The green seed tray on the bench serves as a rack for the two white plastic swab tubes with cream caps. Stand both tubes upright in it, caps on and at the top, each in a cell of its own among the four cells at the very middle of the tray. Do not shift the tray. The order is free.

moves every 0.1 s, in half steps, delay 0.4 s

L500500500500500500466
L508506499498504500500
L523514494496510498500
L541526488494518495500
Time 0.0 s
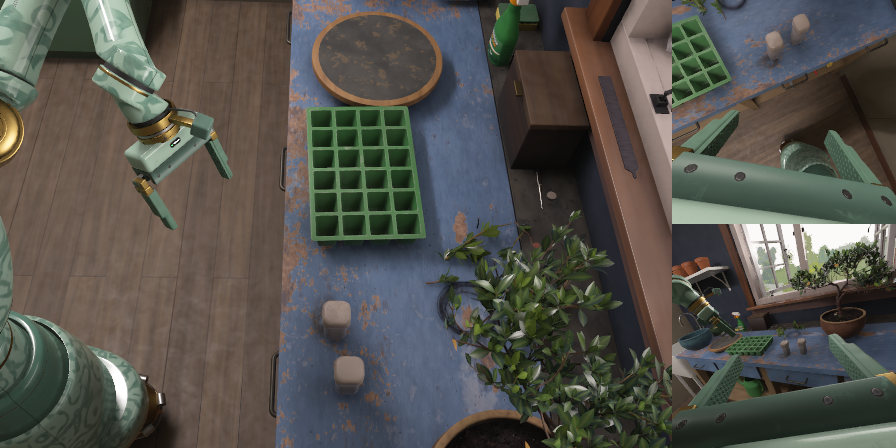C559 R404691296591507542542503409110e306739254 L458710386533590472440497420110e406656466

L560536484493526493500
L572546479491532493500
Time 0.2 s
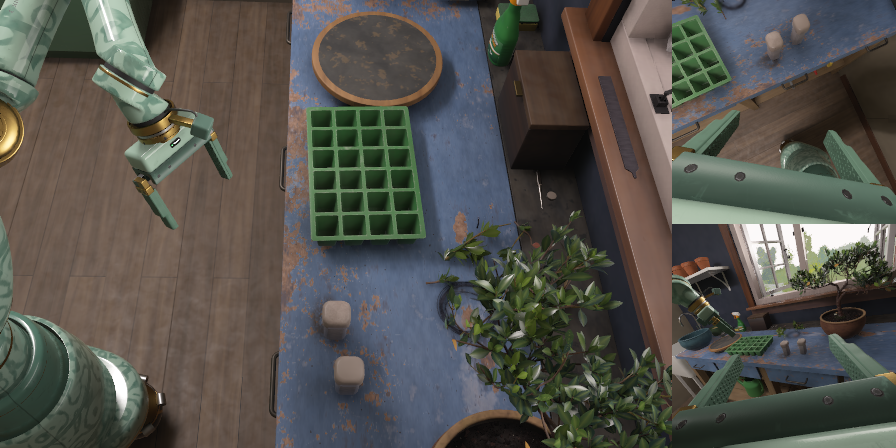C559 R404692296591507542542503409110e306739254 L458710385533590472440497420092e406656466

L581550478489534493500
L583552478487536491500
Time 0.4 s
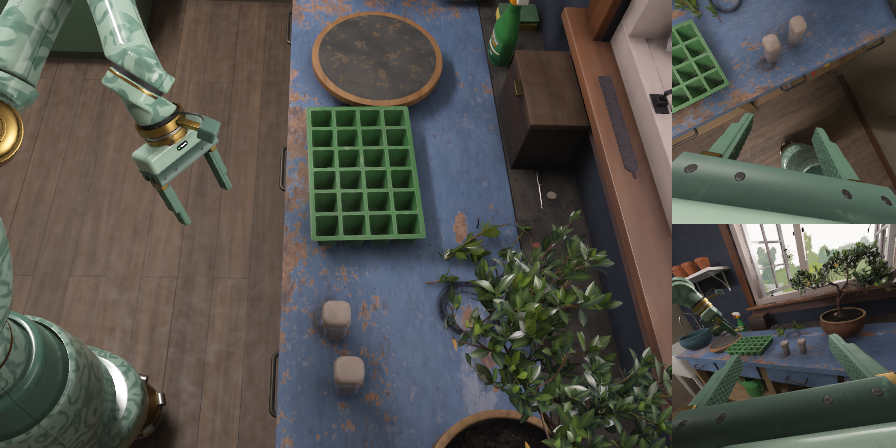C559 R404692296591507542542503409110e306739254 L461712385533589469436497424076e408657466

L583552478487536491500
L581552478487536491500
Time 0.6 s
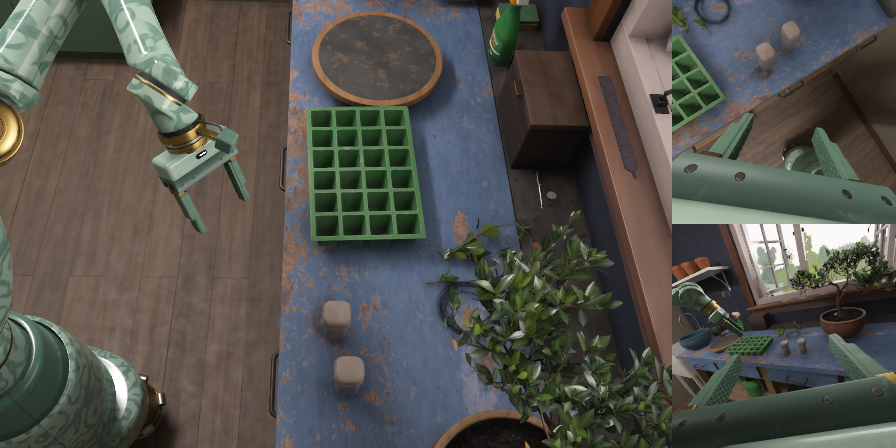C559 R404692296591507542542503409110e306739254 L468717383531588463428496431076e412660465

L583554478487536491500
L581552478487536491500
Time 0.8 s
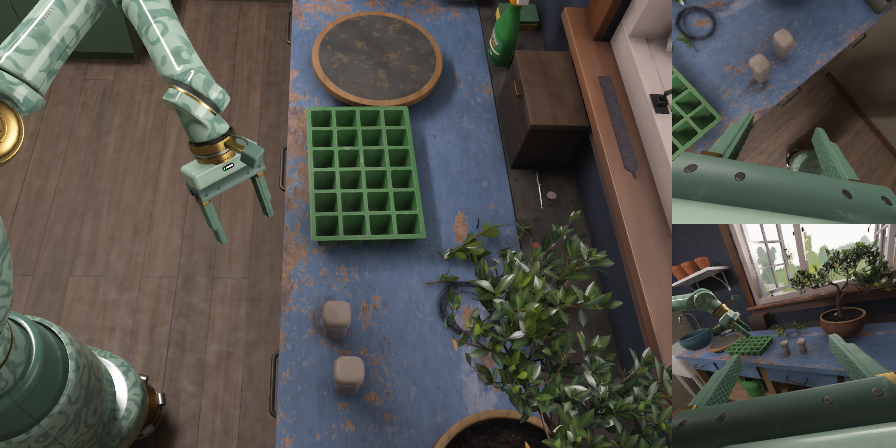C559 R404692296591507542542503409110e306739254 L477723380527585455419495441076e418664464

L579550477489536491500
L572544481489532491500
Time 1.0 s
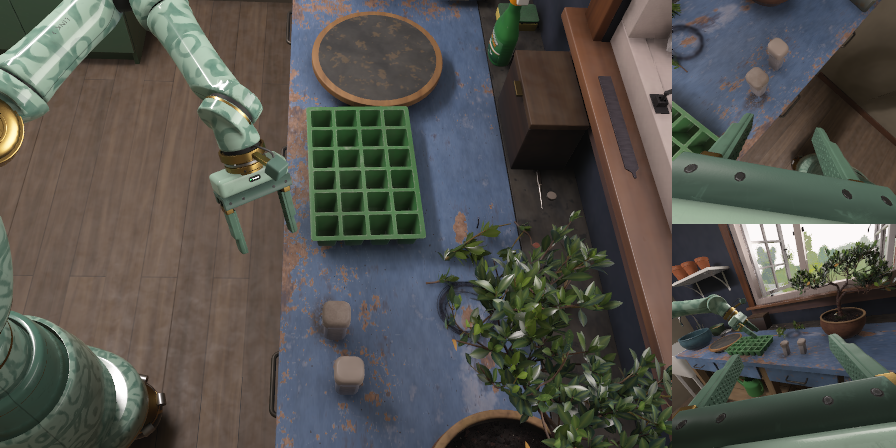C559 R404692296591507542542503409110e306739254 L485729378523582448412495453076e424670462

L560536484489526493500
L546528486493520493500
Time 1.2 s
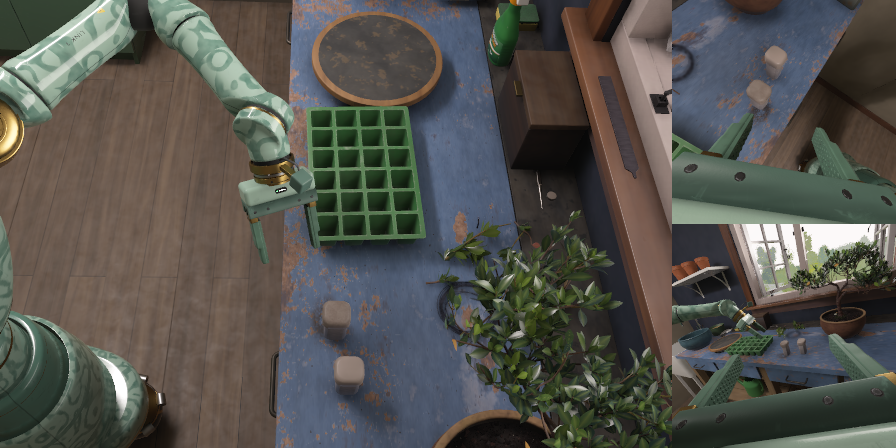C559 R404692296591507542542503409110e306739254 L494735375518579442406496465076e430676458

L533520491494514495500
L518510496496508498500
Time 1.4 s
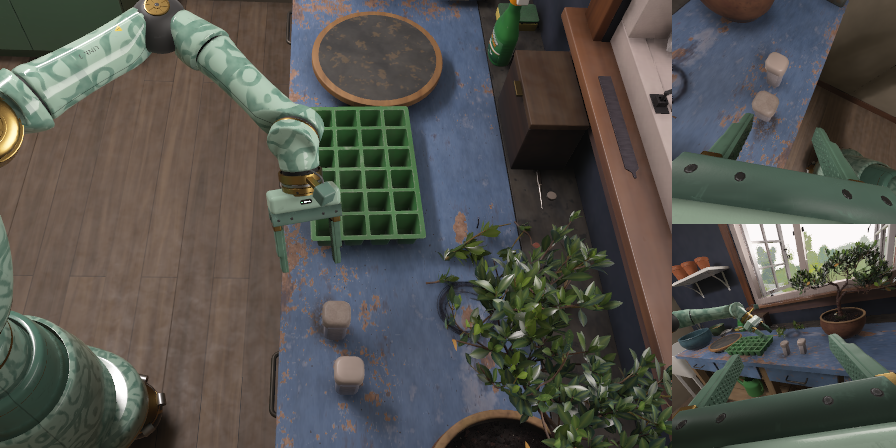C559 R404692296591507542542503409110e306739254 L502740373512577437402497478076e437683453

hold
hold
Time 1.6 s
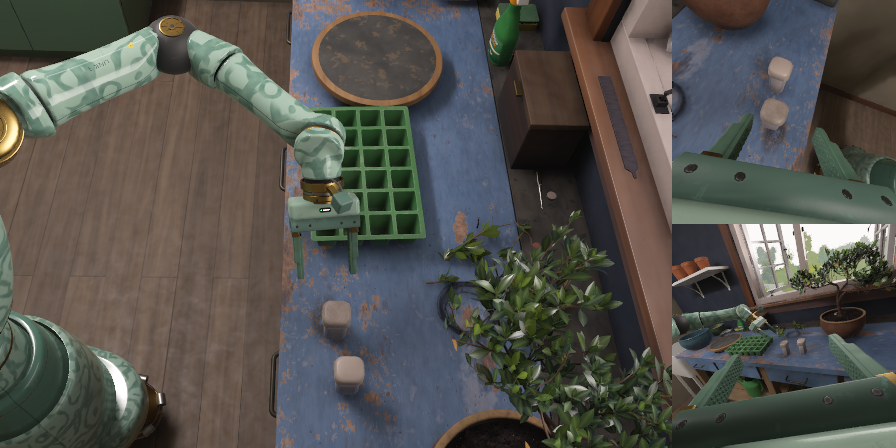C559 R404692296591507542542503409110e306739254 L508744372507574433401498487076e442689448

hold
hold
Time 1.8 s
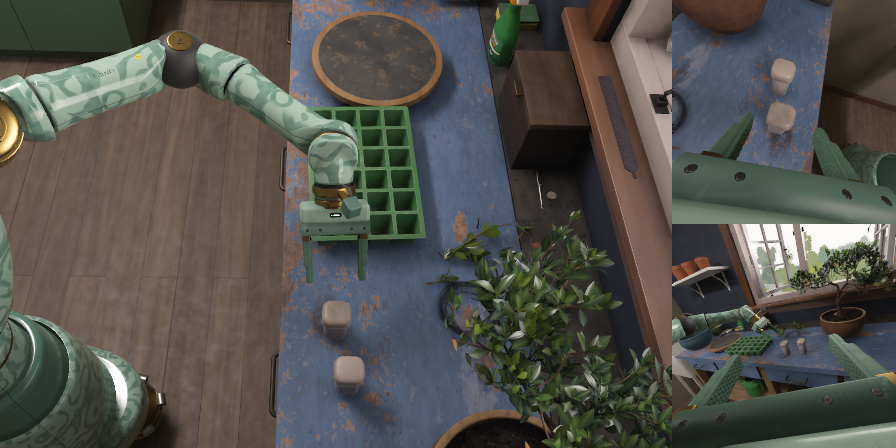C559 R404692296591507542542503409110e306739254 L511746371505573432400499492076e445693444

L501514492
L502532484500502500500
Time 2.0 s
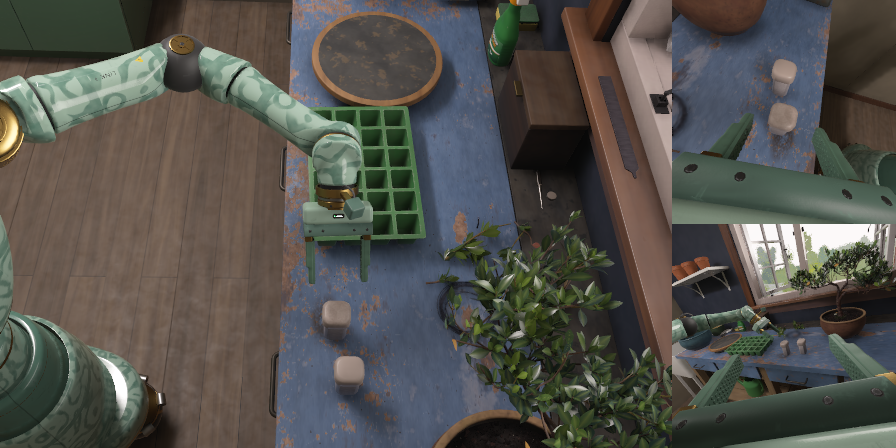C559 R404692296591507542542503409110e306739254 L512747371505573431400500493076e446694442

L501548474500504500500
L499556466500506500500
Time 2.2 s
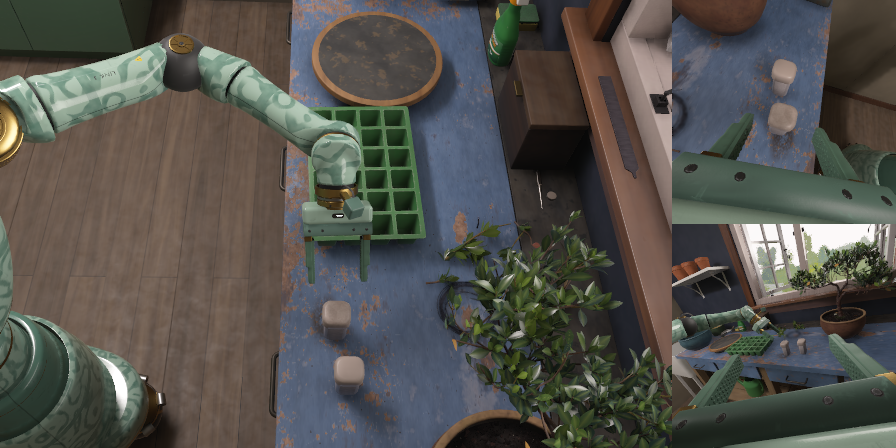C559 R404692296591507542542503409110e306739254 L511746371505573431400500492076e446694443

L500554462
L501548464500502498500
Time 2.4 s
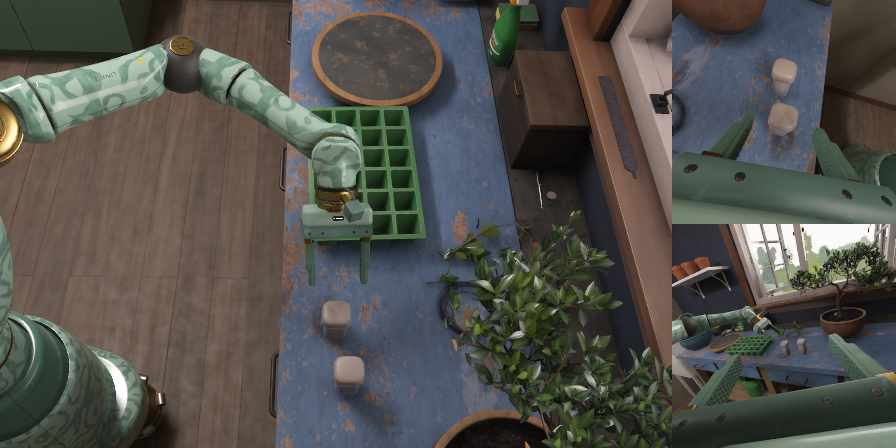C559 R404692296591507542542503409110e306739254 L512749370505573431400500493076e446694442

L501536470500502498500
L500524478
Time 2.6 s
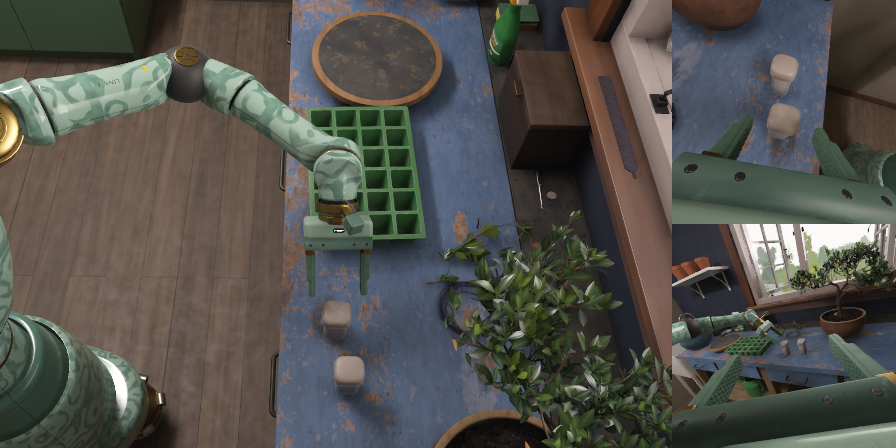C559 R404692296591507542542503409110e306739254 L512754367503573431400499495076e447697440

L499510488
L498502498
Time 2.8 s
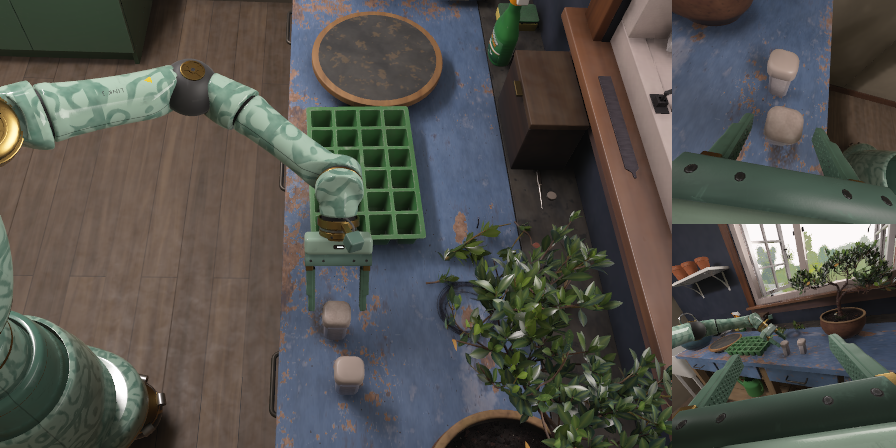C559 R404692296591507542542503409110e306739254 L512760362502573431400499496076e449700436

hold
L500498502500500500461
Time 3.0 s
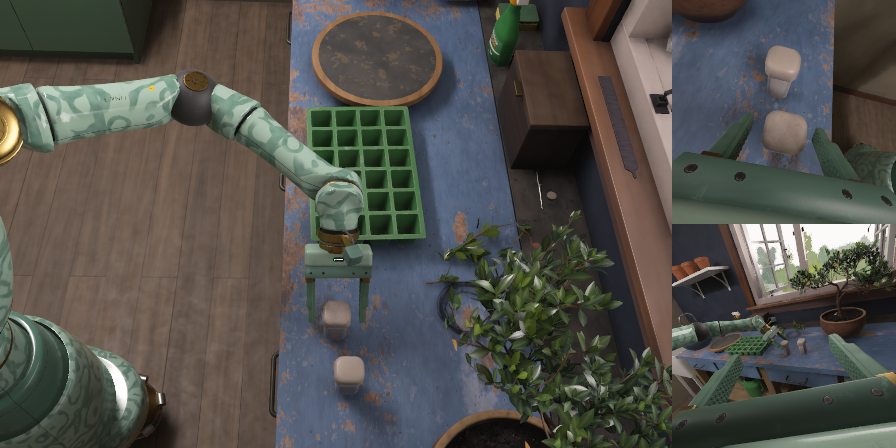C559 R404692296591507542542503409110e306739254 L512764359502573431400500497076e450703433

L500500500
hold
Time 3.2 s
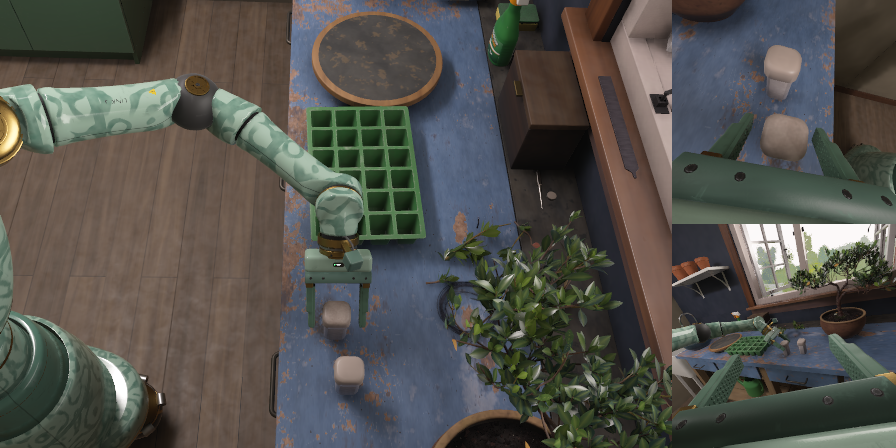C559 R404692296591507542542503409110e306739254 L512765358502573431400500497076e450704431

hold
hold
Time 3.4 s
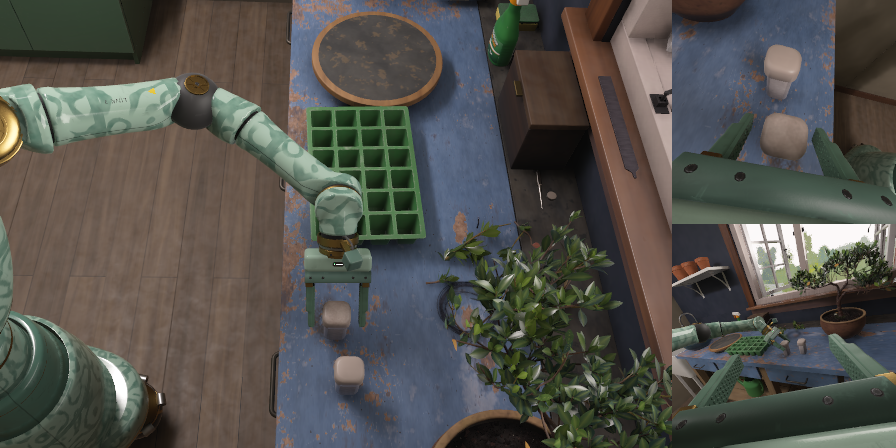C559 R404692296591507542542503409110e306739254 L511765359502573431400500497075e450704432

hold
L500482500
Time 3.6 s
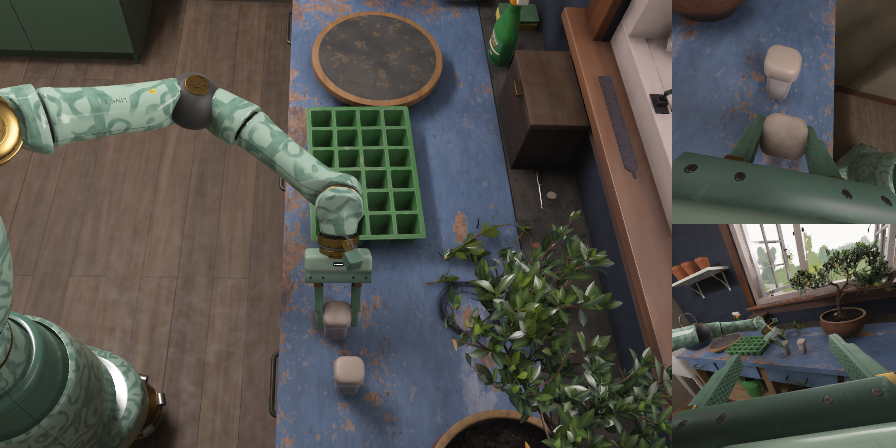C559 R404692296591507542542503409110e306739254 L512765359502573431400500497048e450704432

L500460502500496500500
L501434506500486500500
L505420515500476500500
L511422535500468500500
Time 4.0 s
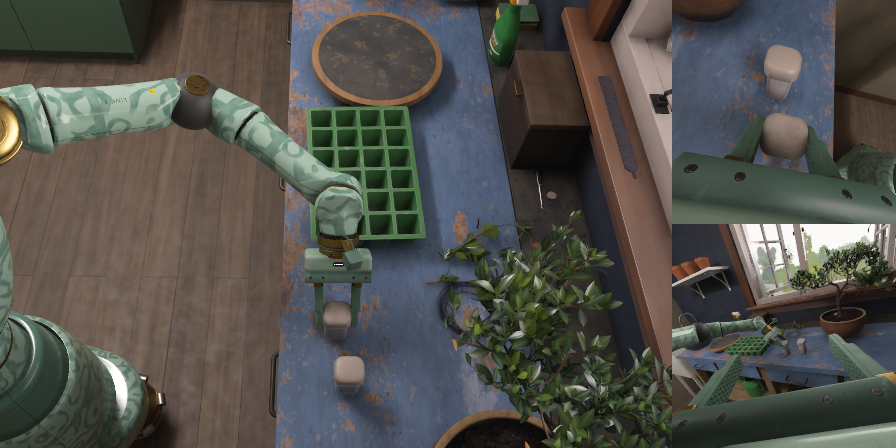C559 R404692296591507542542503409110e306739254 L512764359502573431400500497048e450704432

L515436558500464502500
L517460572500462502500
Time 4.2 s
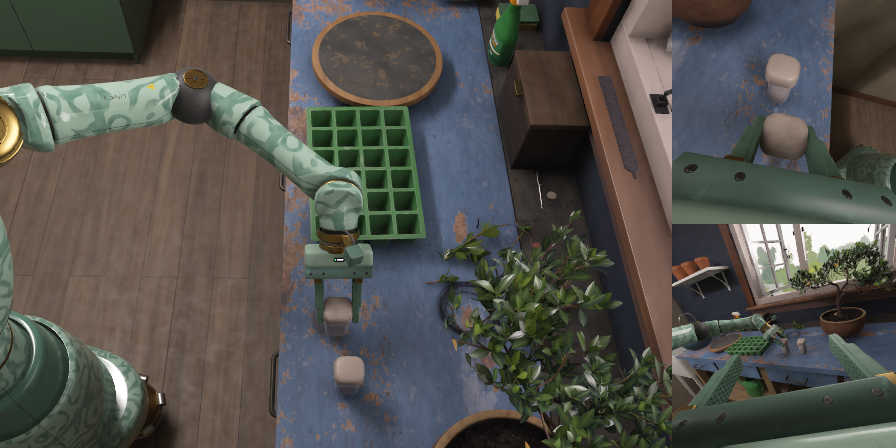C559 R404692296591507542542503409110e306739254 L512759359504573432400500494048e450702433

L519482576500462500500
L519494576500462500500
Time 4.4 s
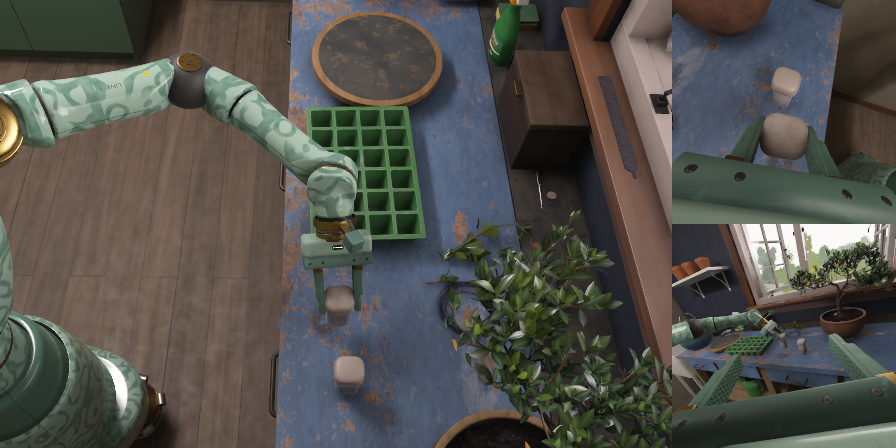C559 R404692296591507542542503409110e306739254 L513753360509573432401500487048e448698437

L519498576500462500500
L519500576500462500500
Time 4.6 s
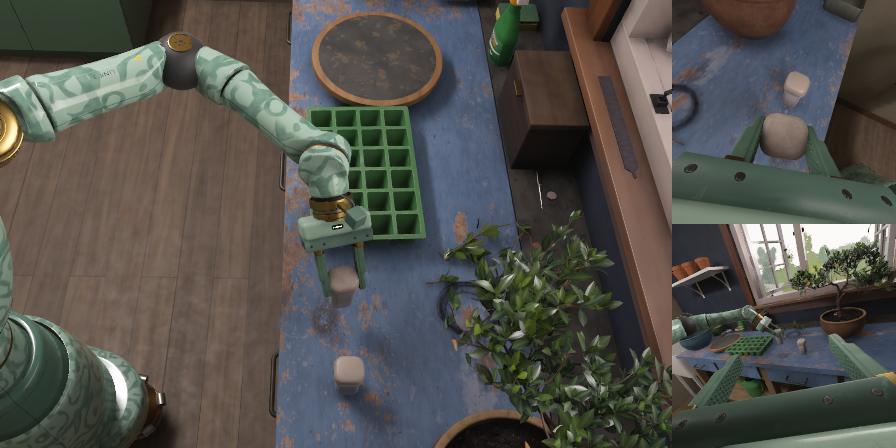C559 R404692296591507542542503409110e306739254 L515744368520573434404500470048e445693443

L519500576502462500500
L519500572502464500500
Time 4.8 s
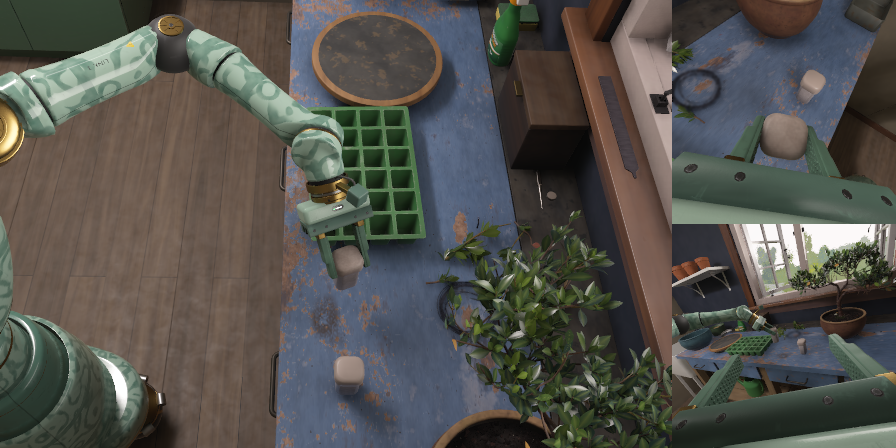C559 R404692296591507542542503409110e306739254 L517743376529573438410500457048e442689448

L517500572500462500500e478480518
L517500574500462500500e483482514
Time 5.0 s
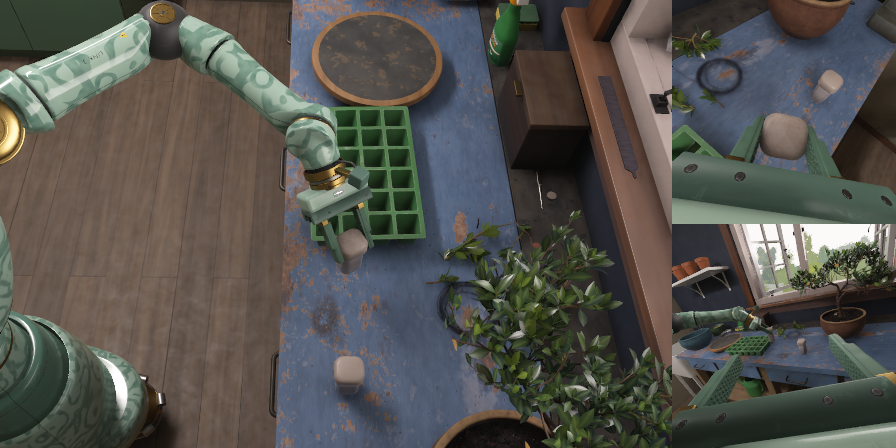C559 R404692296591507542542503409110e306739254 L519743384538573443417500445048e439685452

L517498576500462500500e481482514
L517500576502462500500
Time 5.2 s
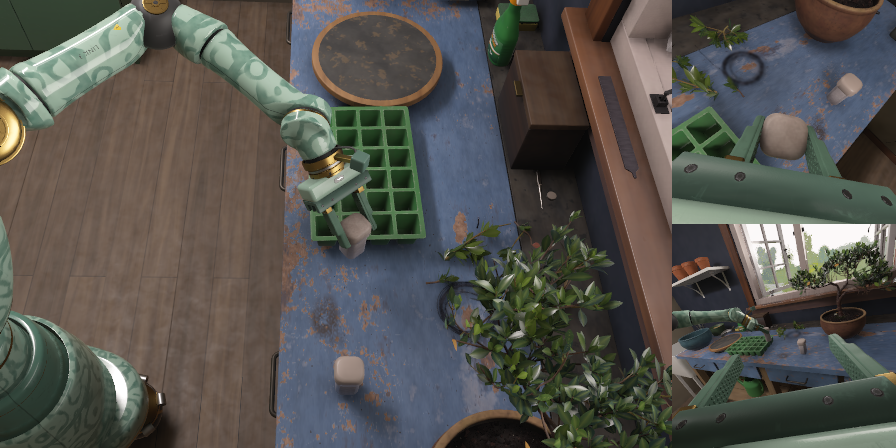C559 R404692296591507542542503409110e306739254 L521743392545573449425500434048e436682454

L517500576502460500500
L517500578500462500500
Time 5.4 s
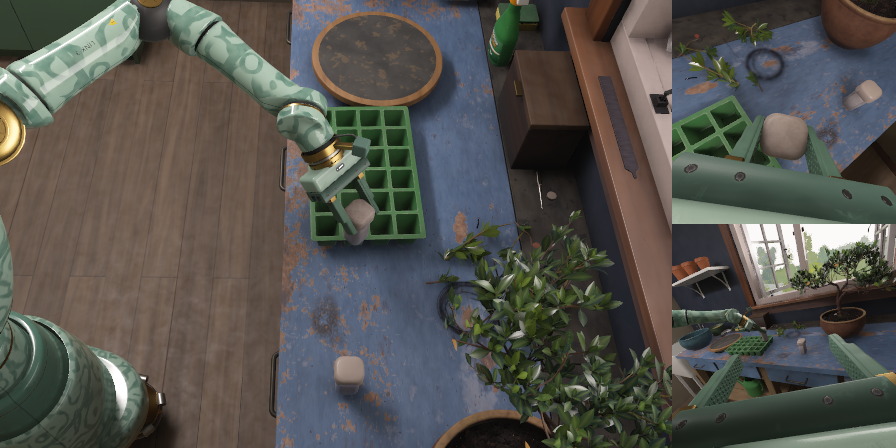C559 R404692296591507542542503409110e306739254 L523743400552573455435500424048e434680456

L516498582500462500500
R498498502 L516498584500462500500
